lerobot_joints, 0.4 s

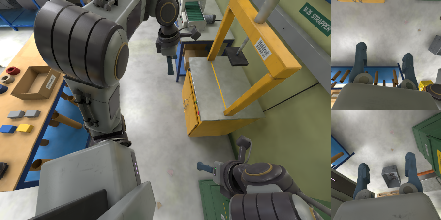R joints 141 10 75 99 65 -51 128, 315 -9 1351, -3 13 -99, 86 -50 -9, 72. L joints 163 -5 -60 97 -66 -61 155, 325 384 1415, 15 -7 -99, -50 -87 -1, 72. Torso joints 711. Base. Head 71 64. Camera 180 58 1732, 14 41 -90, 94 -33 0
{"right_j1.pos": 141.5, "right_j2.pos": 9.6, "right_j3.pos": 74.8, "right_j4.pos": 98.7, "right_j5.pos": 65.0, "right_j6.pos": -50.7, "right_j7.pos": 127.7, "right_grip.pos": 100, "left_j1.pos": 162.8, "left_j2.pos": -4.5, "left_j3.pos": -60.2, "left_j4.pos": 96.7, "left_j5.pos": -66.3, "left_j6.pos": -60.6, "left_j7.pos": 155.1, "left_grip.pos": 100, "t1.pos": 710.6, "forward.pos": 0.0, "left.pos": 0.0, "turn_left.pos": 0.0, "pan.pos": 70.6, "tilt.pos": 64.4}

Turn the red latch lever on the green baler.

{"right_j1.pos": 141.5, "right_j2.pos": 9.8, "right_j3.pos": 74.9, "right_j4.pos": 99.0, "right_j5.pos": 65.0, "right_j6.pos": -50.6, "right_j7.pos": 127.8, "right_grip.pos": 100, "left_j1.pos": 162.7, "left_j2.pos": -4.7, "left_j3.pos": -60.3, "left_j4.pos": 96.9, "left_j5.pos": -66.3, "left_j6.pos": -60.7, "left_j7.pos": 155.1, "left_grip.pos": 100, "t1.pos": 710.6, "forward.pos": -9.4, "left.pos": -0.8, "turn_left.pos": 8.2, "pan.pos": 70.6, "tilt.pos": 64.4}
